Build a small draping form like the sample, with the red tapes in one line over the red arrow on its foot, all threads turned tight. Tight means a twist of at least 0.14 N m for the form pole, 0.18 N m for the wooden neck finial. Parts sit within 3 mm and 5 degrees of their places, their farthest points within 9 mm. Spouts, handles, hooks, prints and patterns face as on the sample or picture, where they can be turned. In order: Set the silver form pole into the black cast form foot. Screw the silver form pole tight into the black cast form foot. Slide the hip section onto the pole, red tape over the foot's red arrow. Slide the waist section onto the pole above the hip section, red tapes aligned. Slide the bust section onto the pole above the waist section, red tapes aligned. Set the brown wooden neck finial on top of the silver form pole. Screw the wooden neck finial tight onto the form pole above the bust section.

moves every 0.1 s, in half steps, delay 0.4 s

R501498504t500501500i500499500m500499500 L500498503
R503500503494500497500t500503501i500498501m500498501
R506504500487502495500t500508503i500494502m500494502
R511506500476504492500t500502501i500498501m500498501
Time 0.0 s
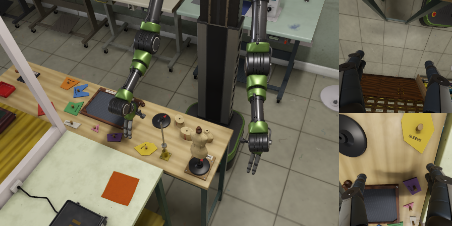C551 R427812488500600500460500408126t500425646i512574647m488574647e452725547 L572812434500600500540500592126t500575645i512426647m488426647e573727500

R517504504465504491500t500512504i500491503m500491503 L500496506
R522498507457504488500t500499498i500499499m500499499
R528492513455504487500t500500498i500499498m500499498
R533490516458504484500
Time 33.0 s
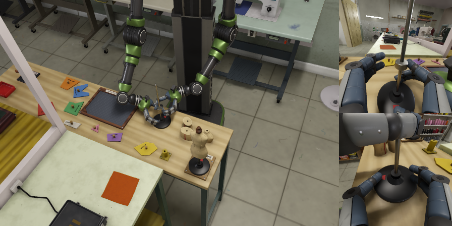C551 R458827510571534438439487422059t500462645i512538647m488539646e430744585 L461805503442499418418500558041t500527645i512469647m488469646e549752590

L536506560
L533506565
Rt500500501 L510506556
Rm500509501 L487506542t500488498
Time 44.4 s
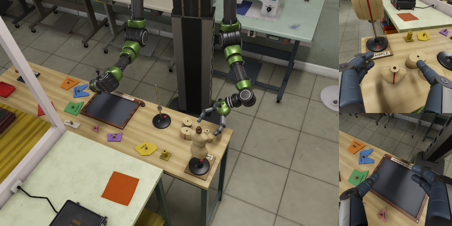C551 R383786537488569571599501515070t500456645i512543646m488543646e433744582 L521806477436550441432500574093t500556645i512446647m488445647e555751578

hold
hold
hold
hold
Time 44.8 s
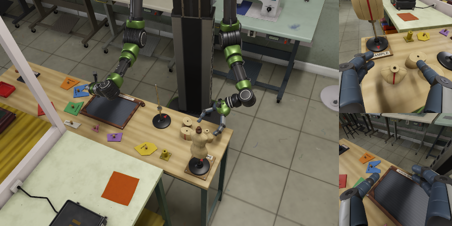C551 R379782538482552584598500521070t500456645i512543646m488543646e432741578 L521806477436550441432500574093t500556645i512446647m488445647e555751578

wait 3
R500498503
L501498504
L504496507
R501498504 L504494507
hold
hold
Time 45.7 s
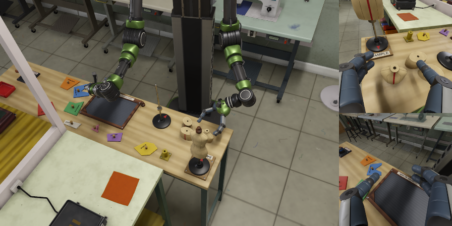C551 R379782538481550585598500522070t500456645i512543646m488543646e432741577 L521806477436550441432500574093t500556645i512446647m488445647e555751578

R500498503
hold
hold
L500518503
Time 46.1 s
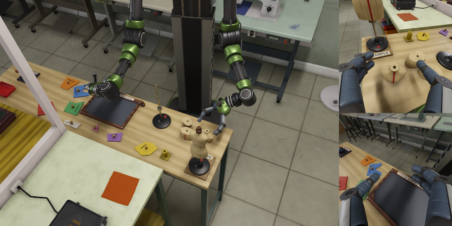C551 R379782539481550585598500522070t500456645i512543646m488543646e432741577 L521805478436550441432500574093t500556645i512446647m488445647e555751579

L500536503
L500554503
L501562501
L501568501
L501566501t500496500i500504500m500504500
L500558503t500495500i500505500m500505500
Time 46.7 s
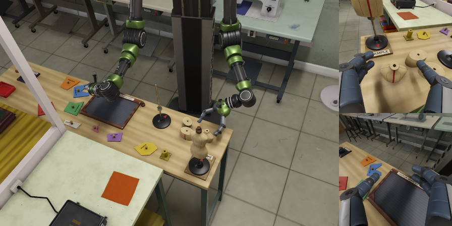C551 R379782539481550585598500522070t500456645i512543646m488543646e432741577 L521810478436550441432500574093t500556645i512446647m488445647e555751577

L500544503t500495500
L500528503t500495500i500505500m500505500
Lt500495500i500505500m500505500
Lt500495500i500505500m500505500
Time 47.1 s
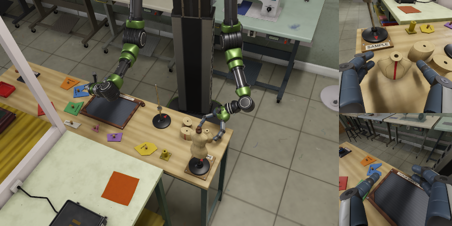C551 R379782539481550585598500522070t500456645i512543646m488543646e432741577 L521821478436550441432500574088t500553645i512448647m488448647e556750571

Lt500495500i500505500m500505500
Lt500495500i500505500m500505500
Lt500495500i500505500m500505500
Lt500499500i500501500m500505500
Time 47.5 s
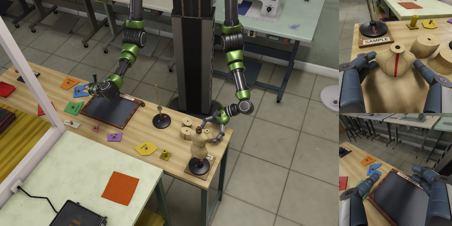C551 R379782539481550585598500522070t500456645i512543646m488543646e432741577 L521824478436550441432500574077t500548645i512453647m488453647e556749569

Li500499500m500505500
Lt500496500i500503500m500502500
Lt500488499i500508499m500506499
Lt500481498i500514499m500511499
Lt500480497i500515499m500514498
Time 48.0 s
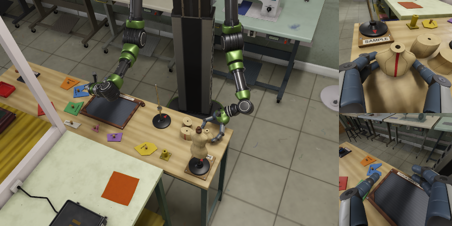C551 R379782539481550585598500522070t500456645i512543646m488543646e432741577 L521824478436550441432500574071t500545645i512455647m488459647e556749569

R495496507500502500500 L500488503i500516499m500515498
R484492515499506501500 L500470503t500481497m500516498
R463486531496512501500 L493442501
R437476550494520503500 L478410496
R417470566493528504500 L457386491500502500500
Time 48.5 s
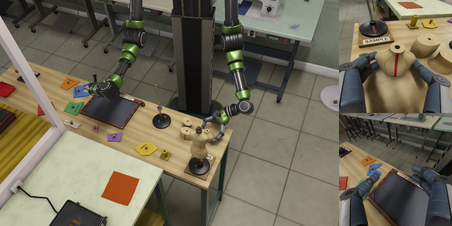C551 R379782539481550585598500522070t500456645i512543646m488543646e432741577 L521824478436550441432500574068t500542645i512456646m488459646e556749569

R403464578491532505500 L437376487500504500500
R397462581491534505500 L423374484
R396462582493534507500 L416376482499506501500
R396462582493536507500 L413376482
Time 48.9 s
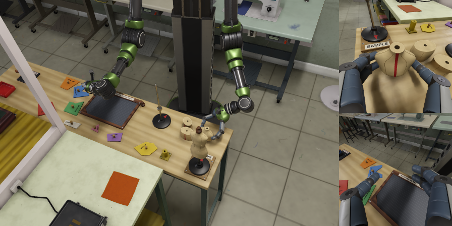C551 R373779543487551585599501515070t500456645i512543646m488543646e428741579 L519815477436550442432500574068t500542645i512456647m488459646e555751576

R399462582493536507500 L413378482499506501500
R399460582493534507500 L414378481
R402462582491534505500 L414376481500506503500
R413466571494530505500 L414376481
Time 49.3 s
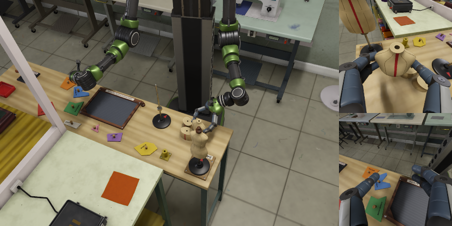C551 R356774556502555583600504495070t500456645i512543646m488543646e418740581 L507795474435551443434500575068t500542645i512456647m488459646e552751578

R434474558496522504500 L414376481500506503500
R459482538497514503500 L413376479
R479488522 L414376481499506501500
L416378479
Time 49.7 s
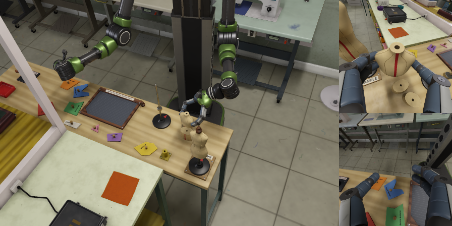C551 R340768568516559579597507475070t500456645i512543646m488543646e407736582 L493775470434550445436500577068t500542645i512456647m488459646e550750573

L417378481500506500500
L417378481
L416378482501506501500
L426390484
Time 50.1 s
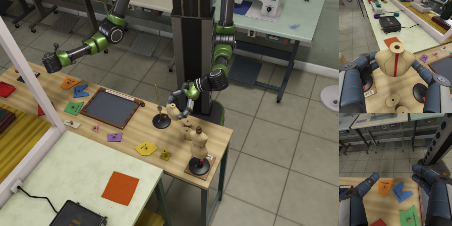C551 R333766574522561576594507467070t500456645i512543646m488543646e402734583 L479756467432550447438499579068t500542645i512456647m488459646e545747564

L440412488
L462440494499502501500
L482466498
hold
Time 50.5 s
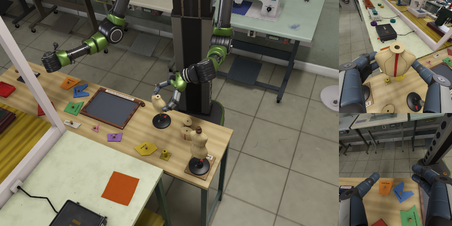C551 R333765574522561576594507467070t500456645i512543646m488543646e402734583 L465737463430550449440499580068t500542645i512456647m488459646e538742552

hold
hold
hold
hold
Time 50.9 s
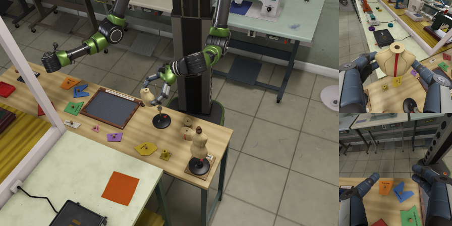C551 R332765574522561576594507467070t500456645i512543646m488543646e402734583 L458727462430550449441499581068t500542645i512456647m488459646e535739548

hold
R503496500
R506496500 L506498503
hold
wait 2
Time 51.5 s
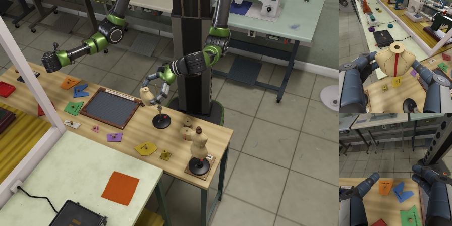C551 R332765574522561576594507467070t500456645i512543646m488543646e402734583 L458727461430550449441499581068t500542645i512456647m488459646e535739548

hold
B500503502
B502511509
B504522518
B506534527
